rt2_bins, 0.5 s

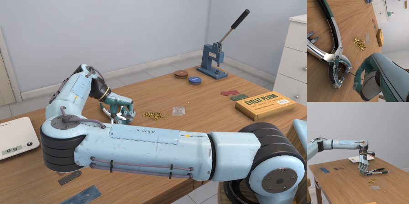R 661 -357 22, -33 34 -88, -71 -70 0, 0, tips 17 40 106, 19 51 108, 6 45 64, -10 42 58, -22 41 52. Camera 395 399 581, 18 -85 -50, -98 -21 0

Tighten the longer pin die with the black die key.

0 127 129 125 119 120 128 255 128 128 128 128 128 128 128 128 128 128 128 128 128 128 128
